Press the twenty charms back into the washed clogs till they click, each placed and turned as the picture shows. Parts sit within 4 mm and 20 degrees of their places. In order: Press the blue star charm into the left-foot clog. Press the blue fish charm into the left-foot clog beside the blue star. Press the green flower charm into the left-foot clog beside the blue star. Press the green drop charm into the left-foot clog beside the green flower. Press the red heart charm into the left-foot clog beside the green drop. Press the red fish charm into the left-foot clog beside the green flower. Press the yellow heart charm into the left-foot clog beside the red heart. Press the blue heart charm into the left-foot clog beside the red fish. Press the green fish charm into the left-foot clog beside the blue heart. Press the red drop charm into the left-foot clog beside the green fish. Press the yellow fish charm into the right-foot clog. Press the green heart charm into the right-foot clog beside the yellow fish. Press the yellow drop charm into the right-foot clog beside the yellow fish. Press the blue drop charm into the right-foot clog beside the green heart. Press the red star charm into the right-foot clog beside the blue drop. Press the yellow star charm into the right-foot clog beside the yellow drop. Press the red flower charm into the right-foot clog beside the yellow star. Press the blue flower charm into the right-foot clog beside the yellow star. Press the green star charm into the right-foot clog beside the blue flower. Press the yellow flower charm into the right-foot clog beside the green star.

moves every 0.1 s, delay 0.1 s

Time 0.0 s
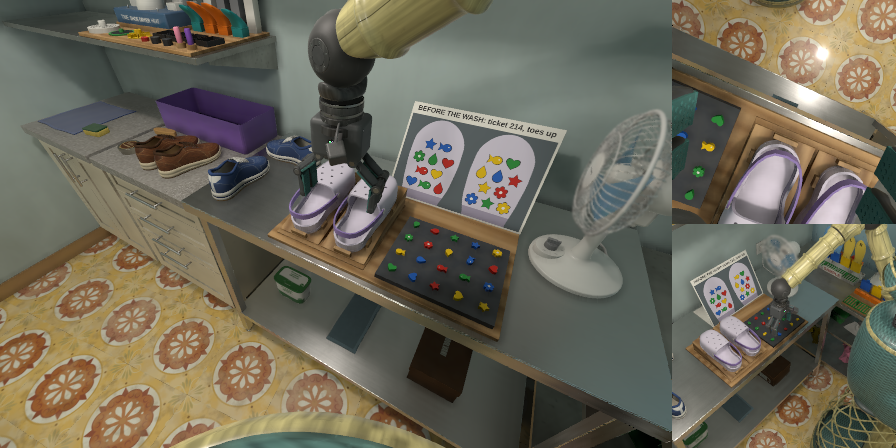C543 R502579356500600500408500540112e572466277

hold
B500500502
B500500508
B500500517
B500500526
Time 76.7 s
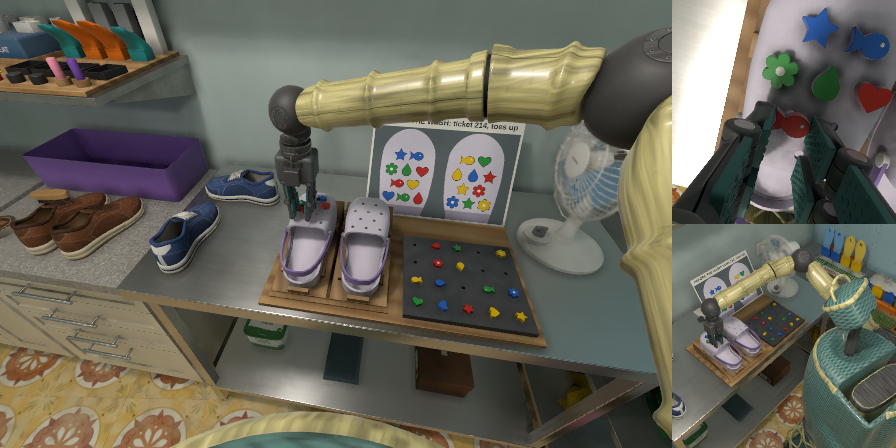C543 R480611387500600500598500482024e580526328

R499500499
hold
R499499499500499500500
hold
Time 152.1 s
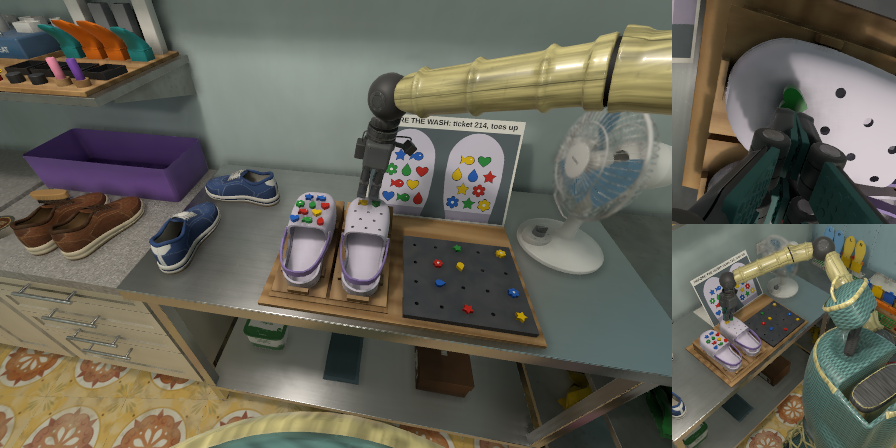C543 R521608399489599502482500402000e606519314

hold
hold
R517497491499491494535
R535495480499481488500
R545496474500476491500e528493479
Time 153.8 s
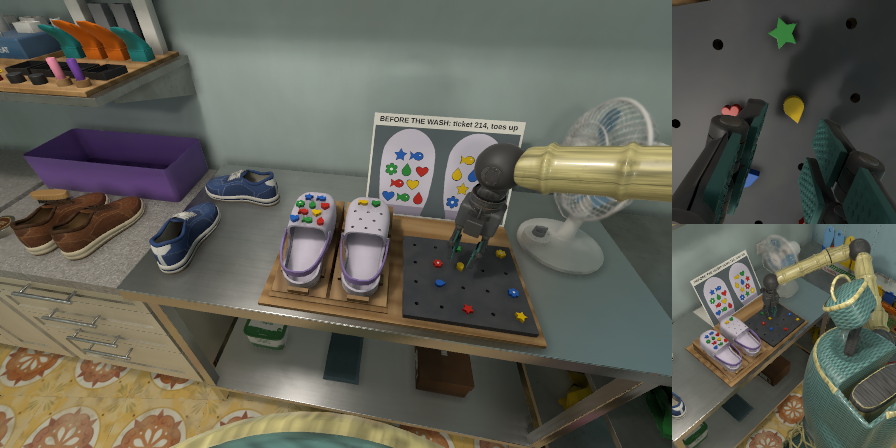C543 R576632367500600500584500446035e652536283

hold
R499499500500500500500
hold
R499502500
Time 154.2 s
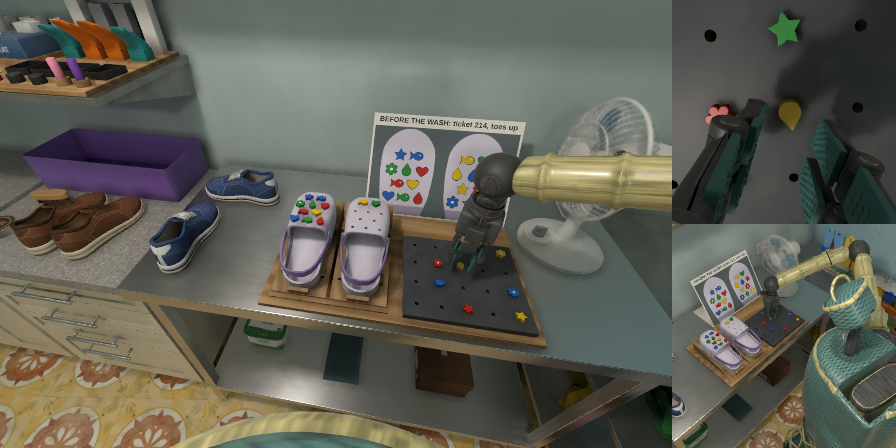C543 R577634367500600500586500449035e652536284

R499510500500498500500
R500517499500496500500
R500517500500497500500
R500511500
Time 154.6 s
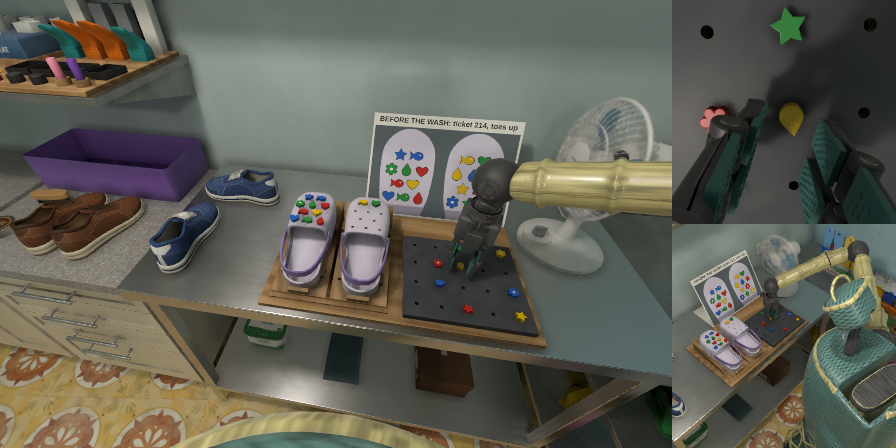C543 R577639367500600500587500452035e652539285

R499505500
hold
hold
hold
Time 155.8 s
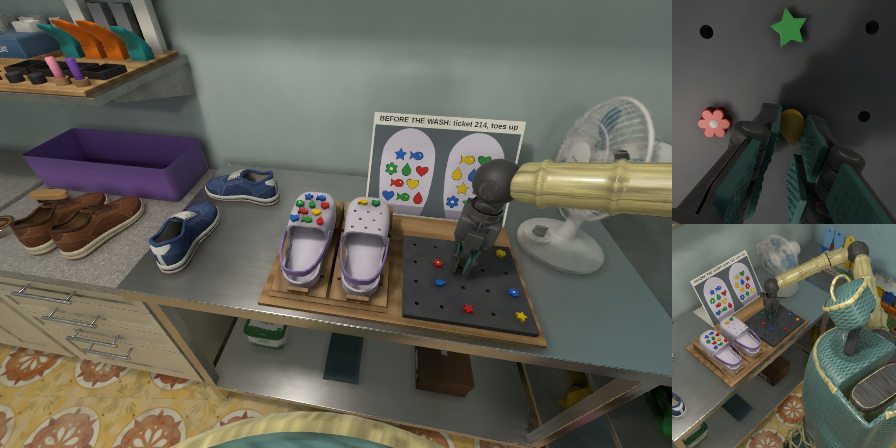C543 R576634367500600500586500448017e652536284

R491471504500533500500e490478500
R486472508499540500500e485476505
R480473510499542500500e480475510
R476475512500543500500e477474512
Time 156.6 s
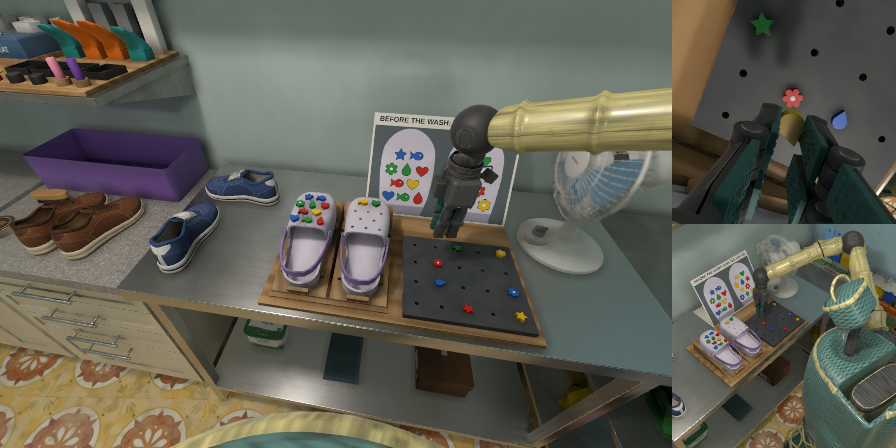C543 R561614375500600500489500401017e637518290

R469486515500542500500e464477516
R469489515500542500500e463478515
R469490516501542500500e462480514
R469492515501543500500e461481513
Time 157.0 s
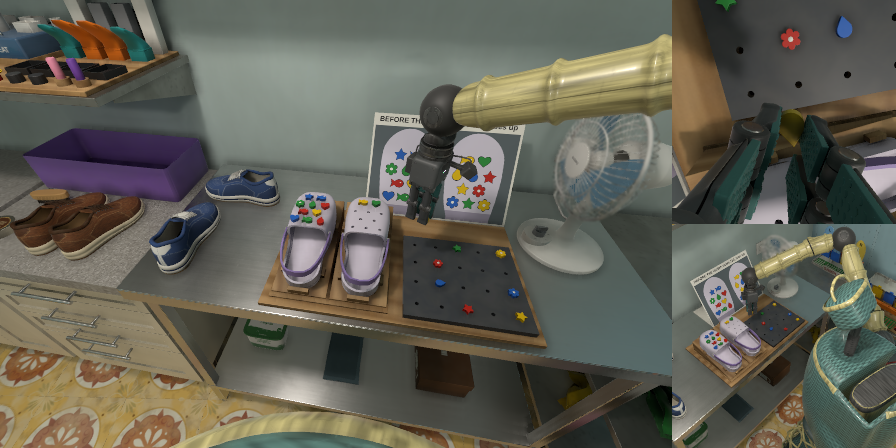C543 R545608383500600500426500433017e618506298

R468493515500543500500e459482513
R468493516500543500500e457483513
R468495516500543500500e456484511
R468497516501543500500e455486510
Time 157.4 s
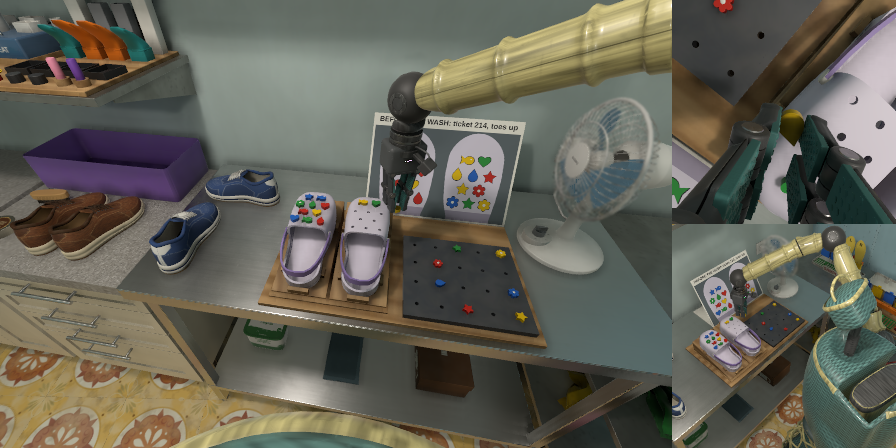C543 R533606389500600499401500484017e604500303

R469498515501541500500
R472499513500537500500
R477500511500531500500
R483501508501523500500e476497505
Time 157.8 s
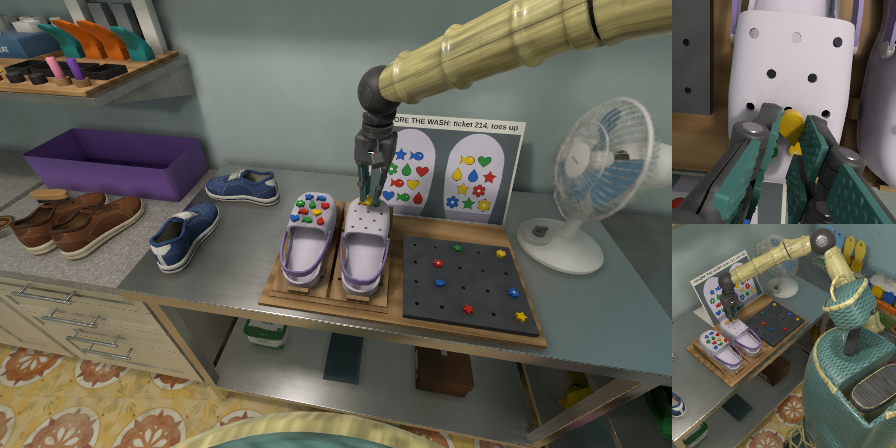C543 R519605396500600499412501547017e580494308

R489500505501514501500e487499503
R496500502500506501500e495500501
Re499500500
R500500500
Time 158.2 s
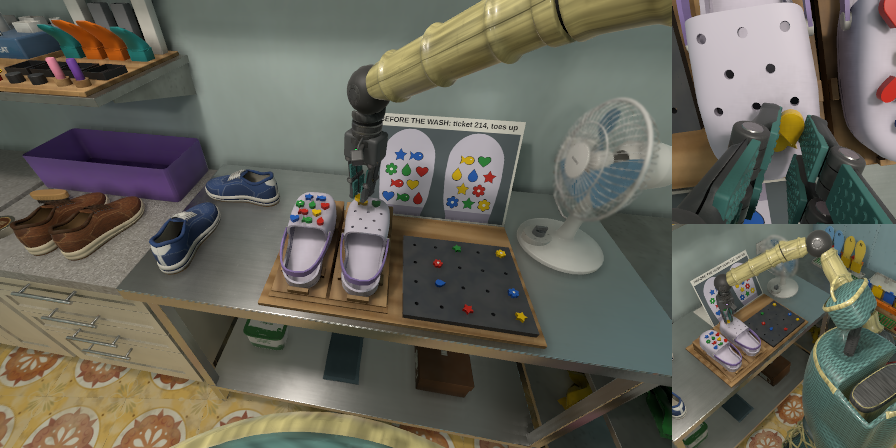C543 R516605397500600500418500558017e576494309

hold
R499502498
R496507496
R495510495
R497511497
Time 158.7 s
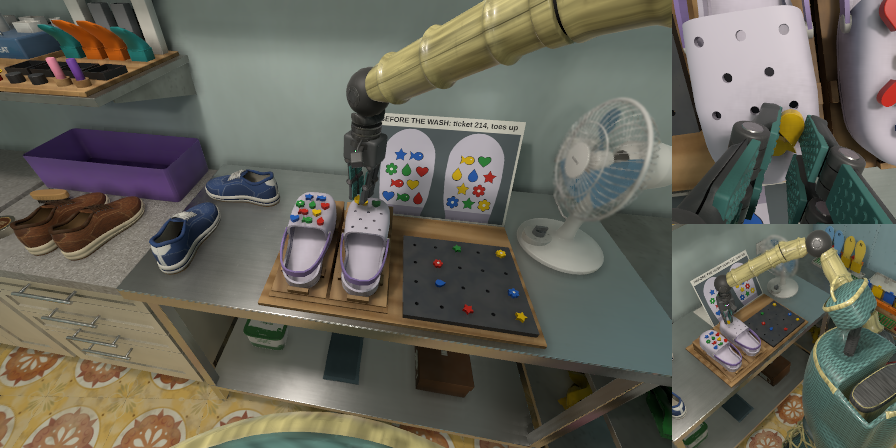C543 R515607396500600500418500558017e575494309

R500509499
R501508500
R501505500
R499502500
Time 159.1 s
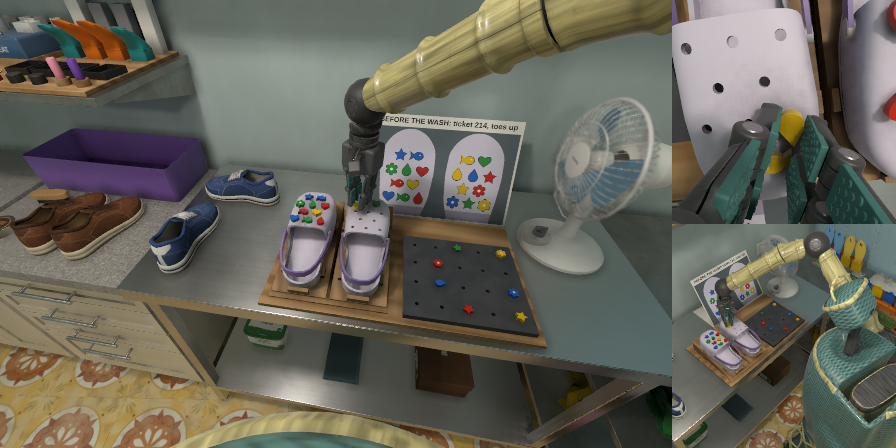C543 R515611396500600500418500558017e575495310

hold
hold
hold
R500500499500500500518
hold
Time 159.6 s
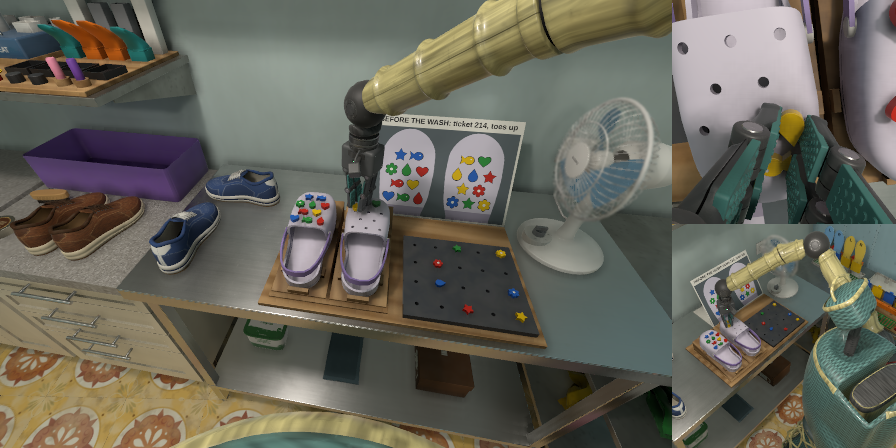C543 R515611396500600500418500558017e575495310

hold
hold
R500498502503500498500e496496498
R502495505508500494500e486487492
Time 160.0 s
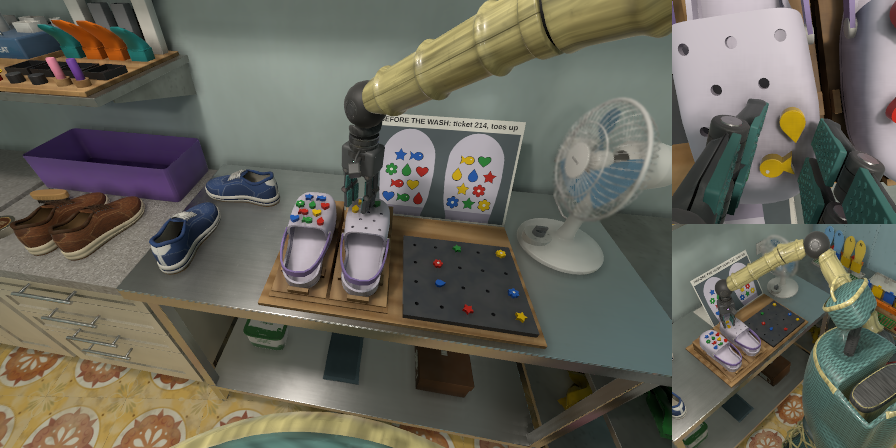C543 R515611396500600500418500558035e574495310

R502494504508500494500e483485490
R500496502504500497500
R501499501
hold
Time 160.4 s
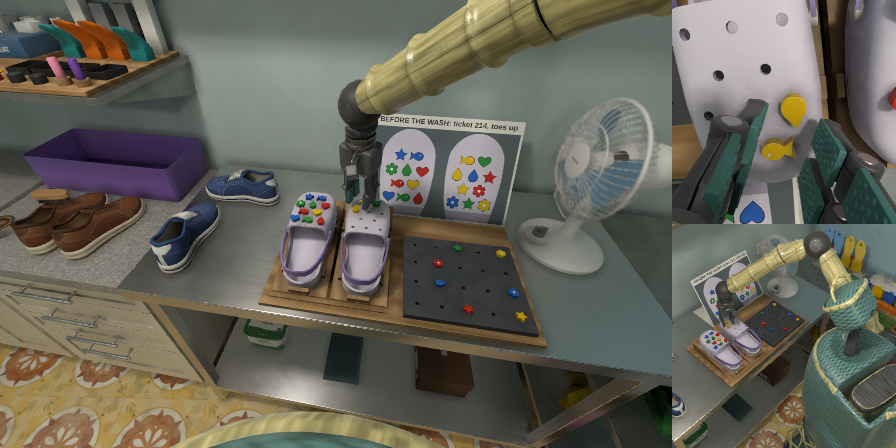C543 R516609398506599509418500558035e570491307

hold
hold
hold
R500501500
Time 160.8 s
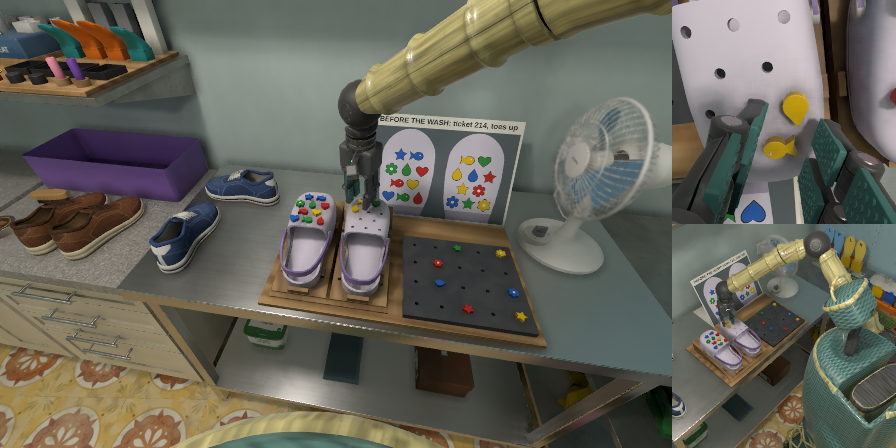C543 R516610397506599509418500558035e570491307

hold
R499500499
hold
hold
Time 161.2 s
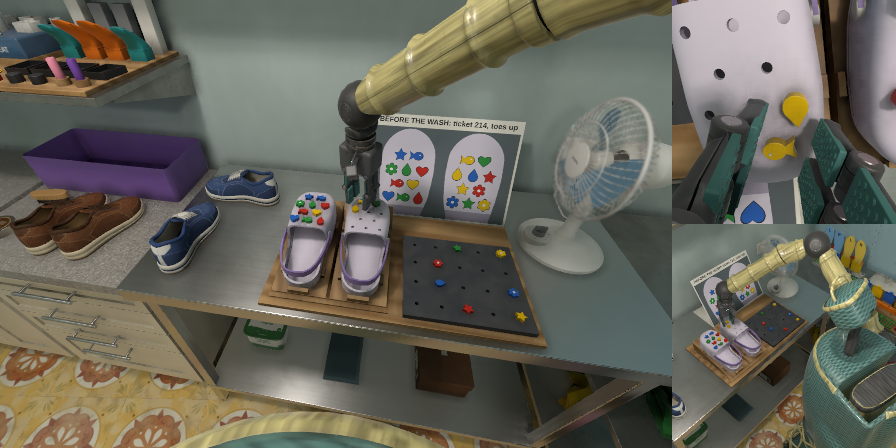C543 R516610397506599509418500558035e569491307

R500500500500500500465
hold
hold
hold
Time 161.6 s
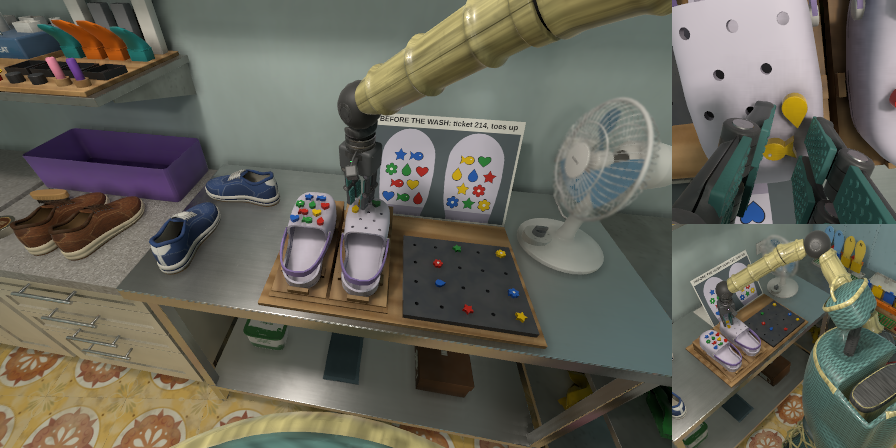C543 R516610397506599509418500558001e569491307

R500501500
R499506500
R499511500
R499514500
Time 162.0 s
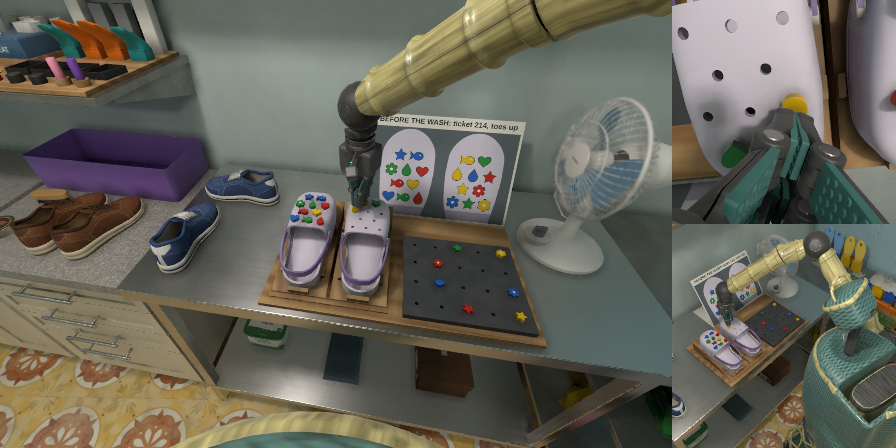C543 R515611397506599509418500558000e569491308

R499515500
R499503500
R499491500e501495495
R499488500
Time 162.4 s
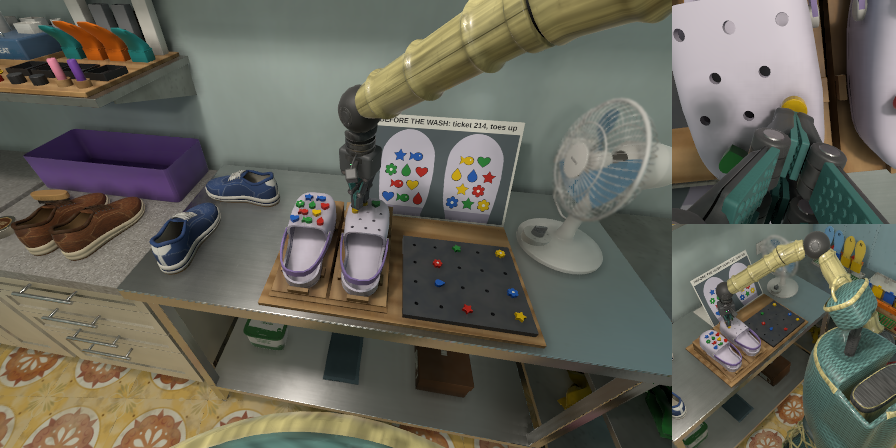C543 R515612397506600508418500558000e569492308

hold
hold
R501501501
hold
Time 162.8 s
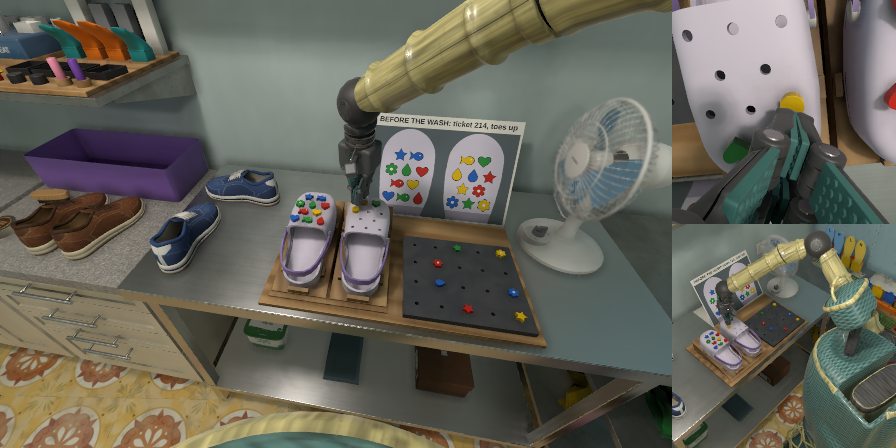C543 R515609397506599509418500558000e569490307

hold
R515495487496505504535
R530493476491509507500e542498488
R543494469493511506500e544492480
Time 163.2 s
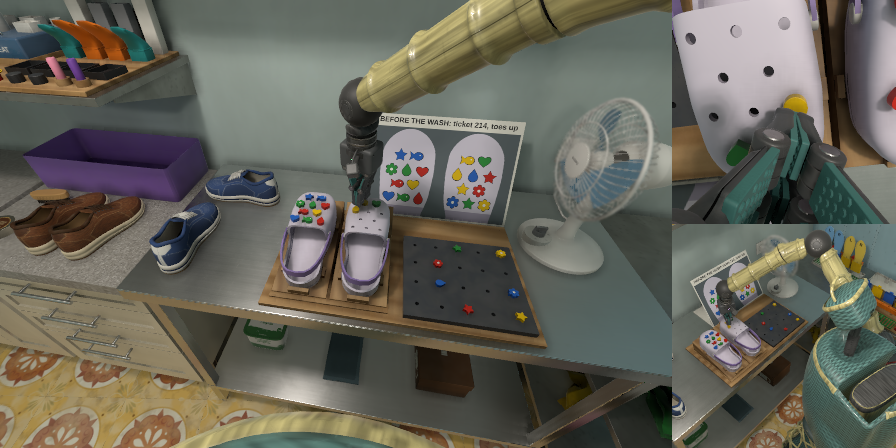C543 R520608394503600504421500561008e579489304

R547498465497512502500e535484472
R544502464499513500500e528481470
R543506464500513500500e524484471
R545513466500513500500e522487474
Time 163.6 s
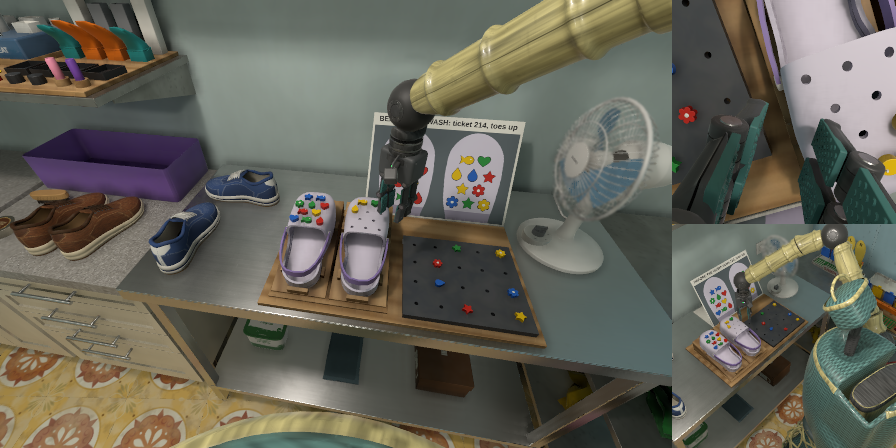C543 R536607381500600500432499573035e588484295

R545519467499513500500e519491479
R542526468499513499500e515495485
R536531471499512499500
R528536478500511500500
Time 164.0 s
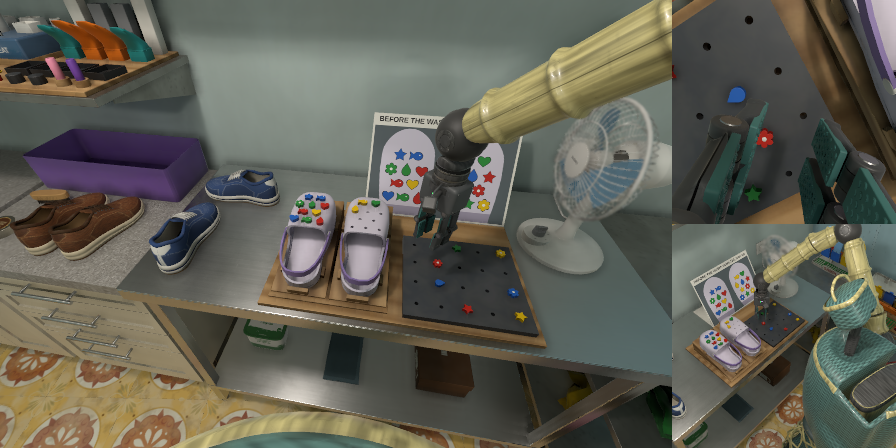C543 R555616366499600500447499585035e597480285

R520537485500510500500
R511532491499508499500e494508514
R504524496500506499500e494508514
R501513499e495504509
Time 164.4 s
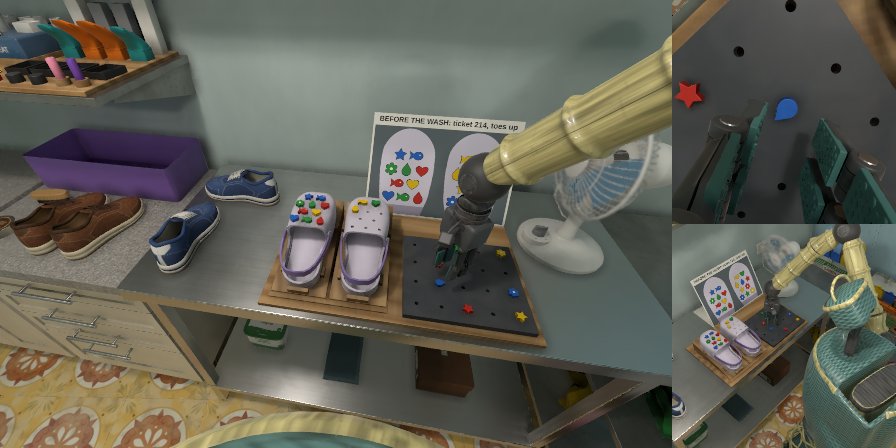C543 R565632359500600500462500592035e597483289

Re497501503
R499499500
hold
hold
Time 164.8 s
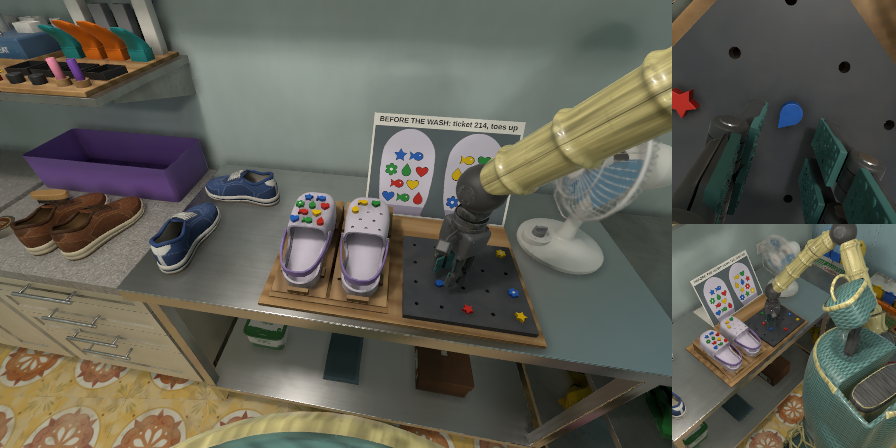C543 R565634359500600501463500593035e596483290

hold
R500500501
hold
R500500501
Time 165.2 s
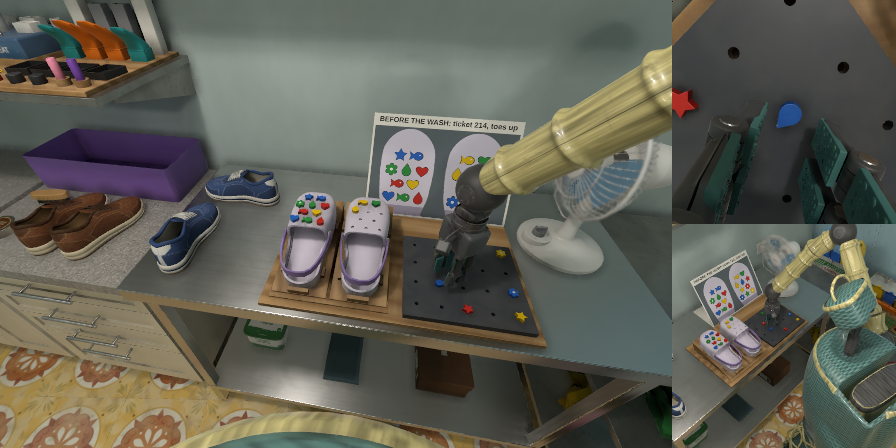C543 R565634359500600501463499593035e596483290

hold
hold
hold
R500509499499502500500
R501517499499504500500
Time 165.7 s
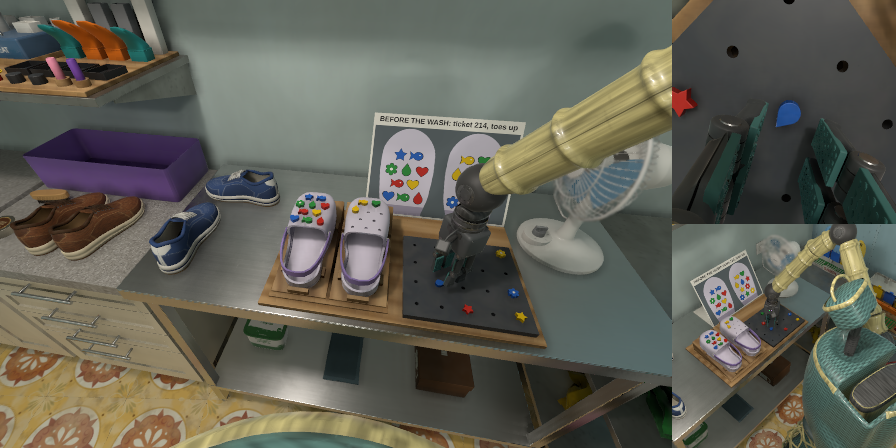C543 R565635359500600500463500593035e596484291

R501517500
R500511500
R499505499
hold
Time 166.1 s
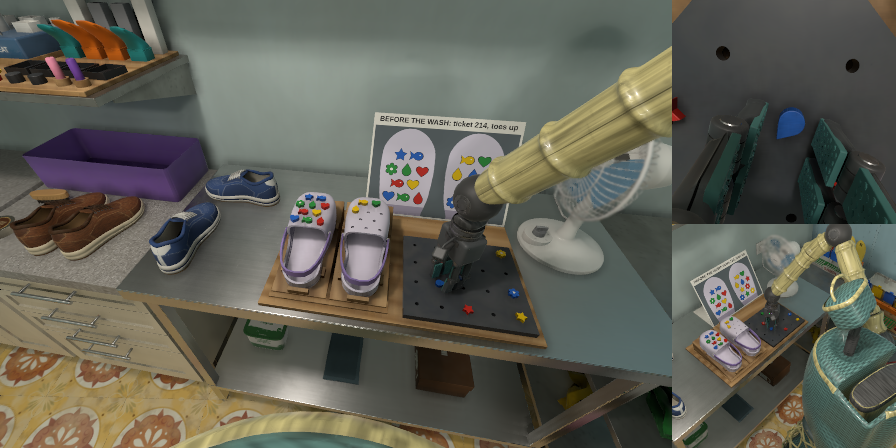C543 R565641359500600499466501594035e594486294

hold
hold
R500499500500500500478
hold
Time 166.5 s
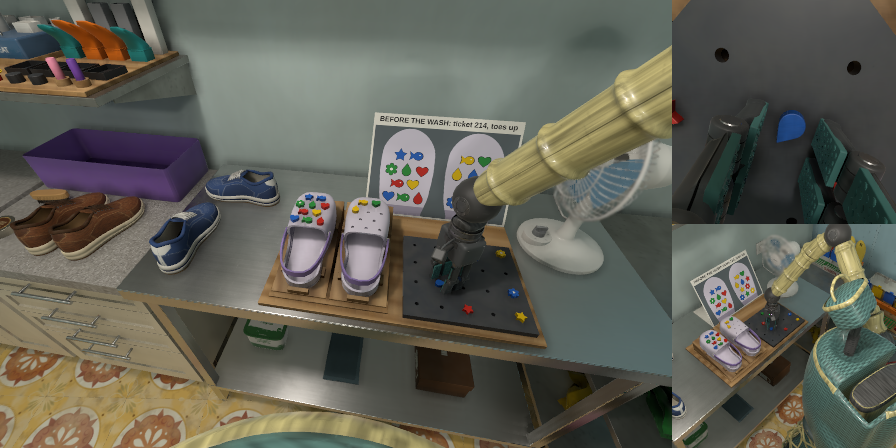C543 R565641359500600500466500594035e594486295

hold
hold
R500500500500500500494
R500500500
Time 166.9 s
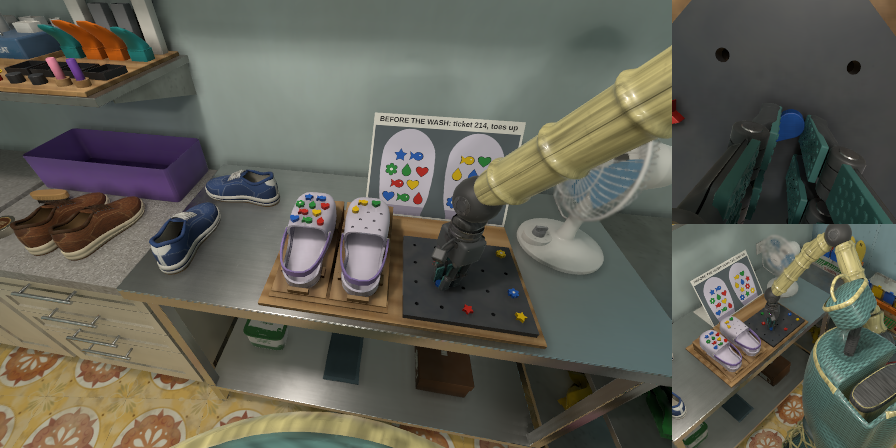C543 R565641359500600500466500594017e594486295

R500493500
R500481500
R498469502501494500500e511488480
R494462504500484500500e519491478
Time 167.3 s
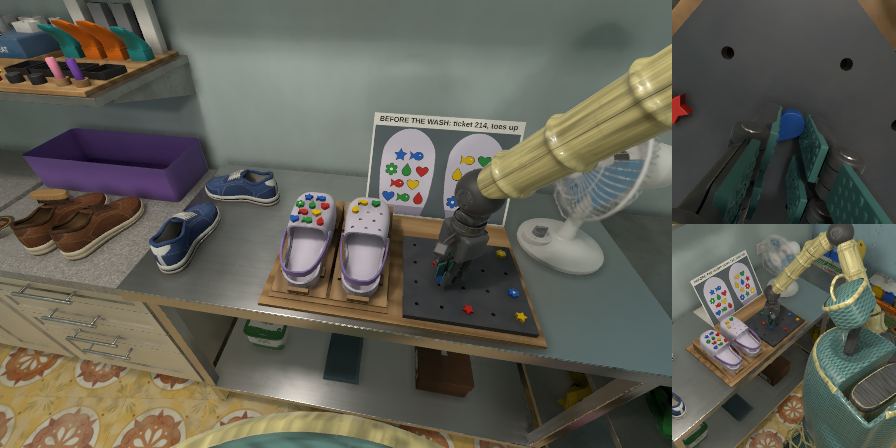C543 R565636359500600500465500594017e595484292

R487459510500475500500e520496482
R479459518499470500500e517501491
R470462525499468500500e511507502
R465468529500468500500e505512511
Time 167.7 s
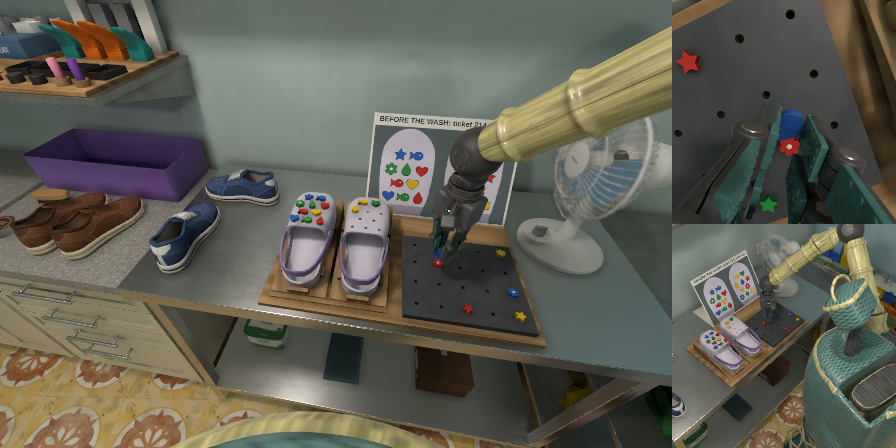C543 R558617365500600500432500574017e602482285

R462476532500468500500e499516519
R459481534500467500500e494519526
R457486535500467500500e490521530
R456491535500467501500
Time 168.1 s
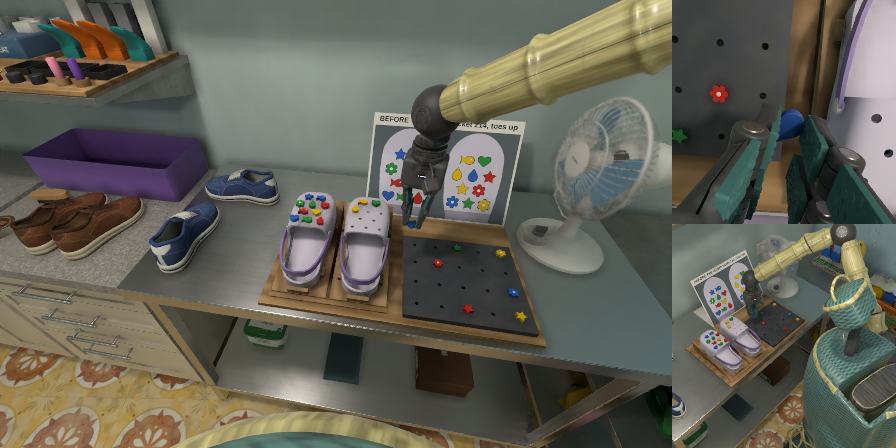C543 R540606380501600500404501527017e600491296

R457495534500469501500
R461498532501471500500e481525530
R468500526501476500500
R476502519501482501500
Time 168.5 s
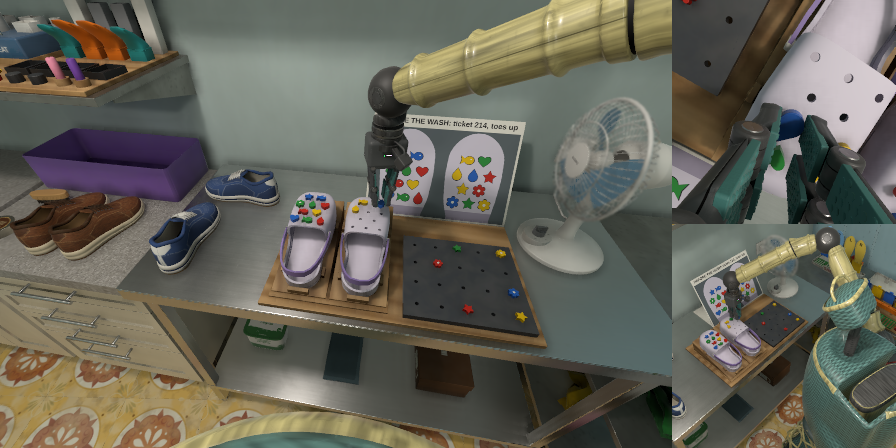C543 R523604394501600499401501484017e593501308

R485502511501489501500
R493501504
hold
hold
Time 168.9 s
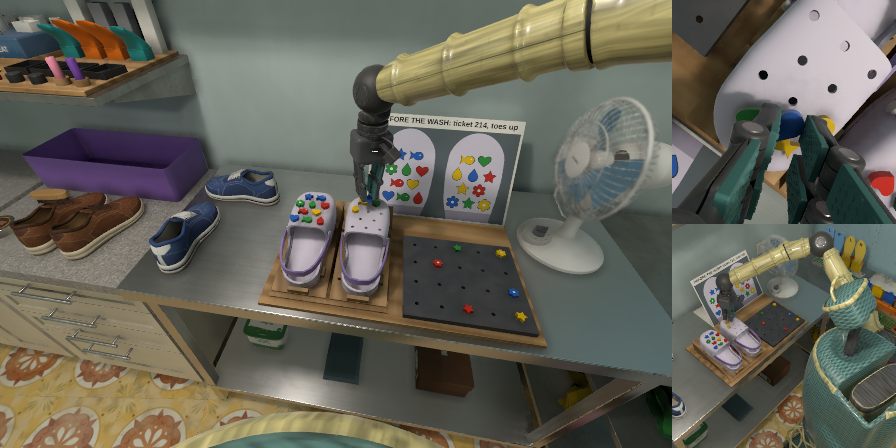C543 R519605397500600500403500475017e590503311

R500500500
R500503499
R500507495
R500510493
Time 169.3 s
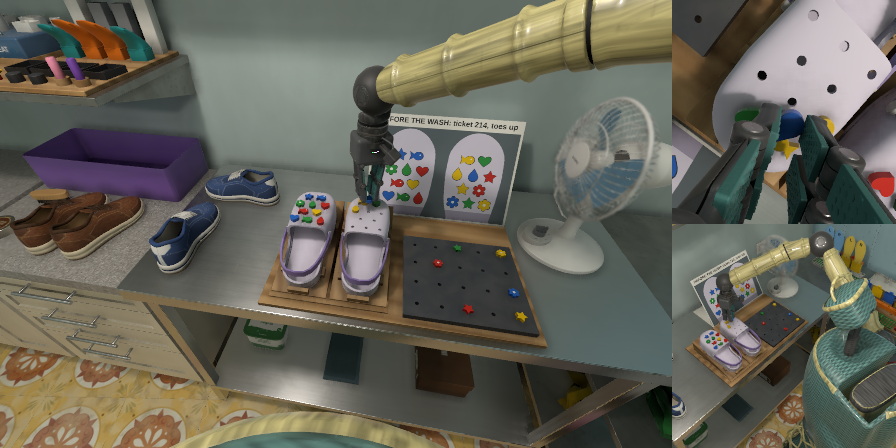C543 R519606396500600500403500475017e591503311

R500511496
R500510499e502506504
R500509500
R501506500
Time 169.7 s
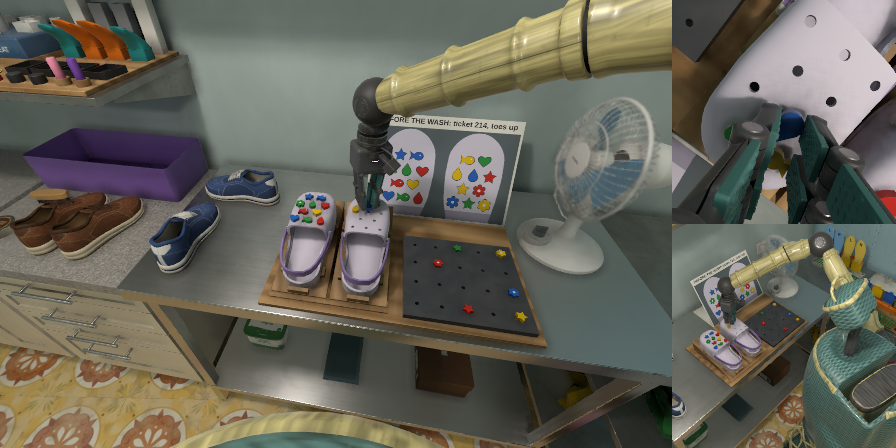C543 R519610395500600500403500475017e591504312

hold
R499500500
hold
hold
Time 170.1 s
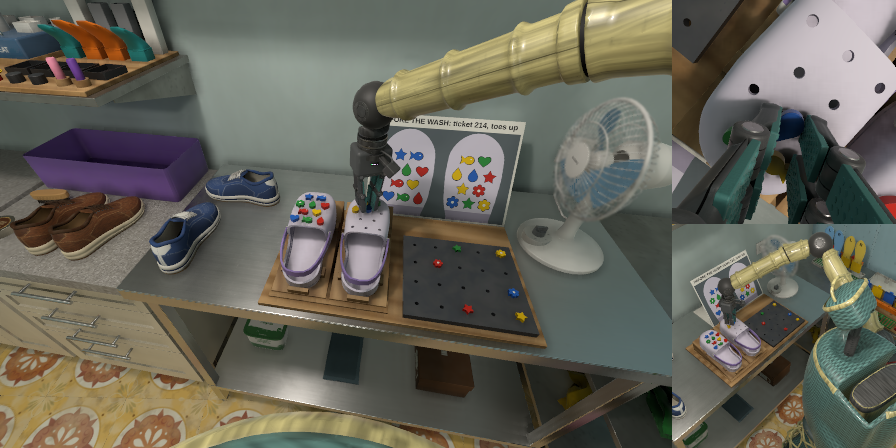C543 R519611395500600500403500475017e591505313

R499500500500500500518
hold
hold
hold
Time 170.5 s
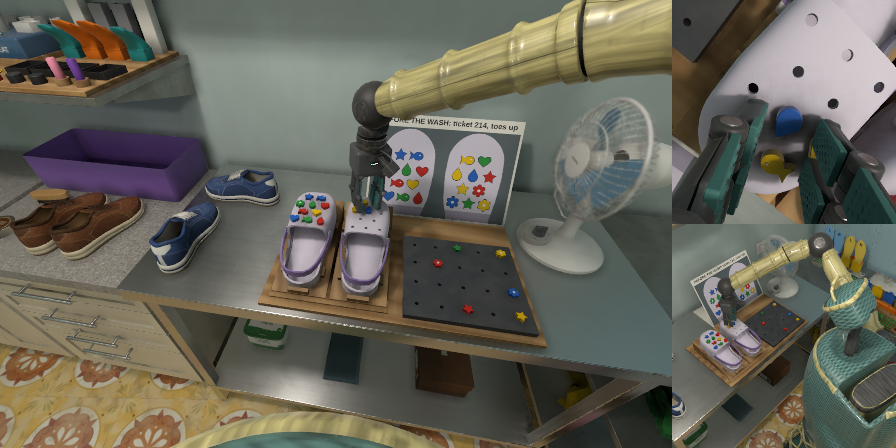C543 R519611395500600500403500475035e591505313

R500498502503500501500
R499495505509500502500
R499494505509500502500
R499496501505499502500
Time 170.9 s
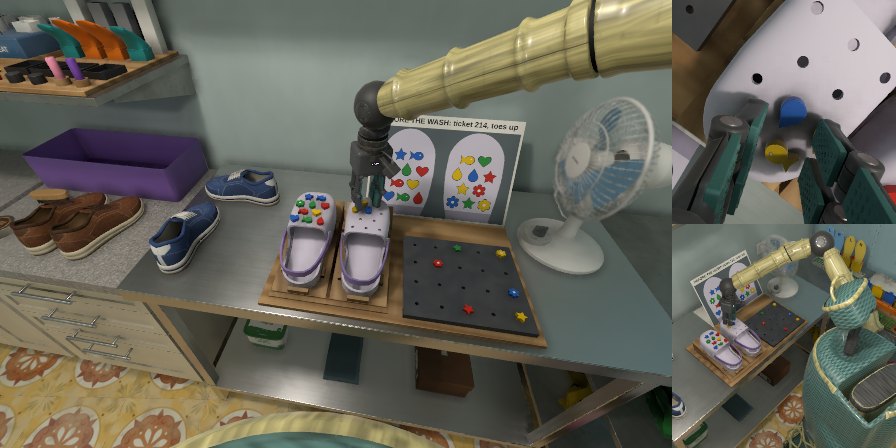C543 R519610397498600509403500475035e592502310

hold
R500501500500500500500
R500500500
R500499500500500500465
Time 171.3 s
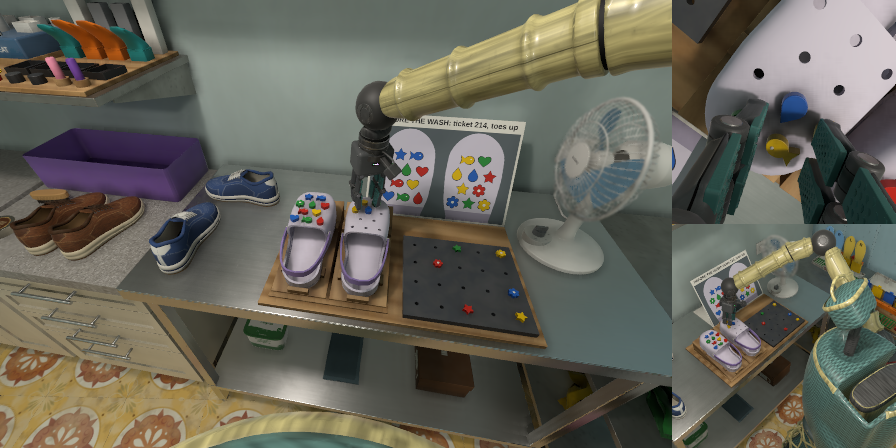C543 R519610397497599510403500474035e592502310

hold
hold
hold
hold
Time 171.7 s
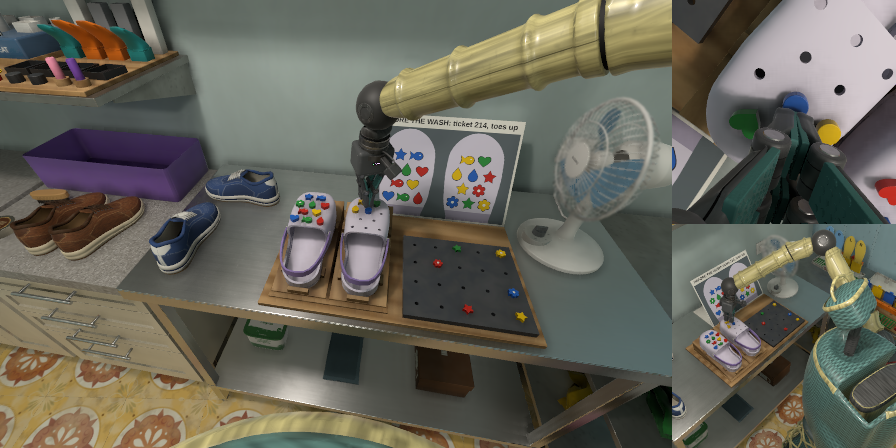C543 R519610397497599510403500474000e592502310

hold
R500503500
R501509500
R501514500
R500515500e500507505
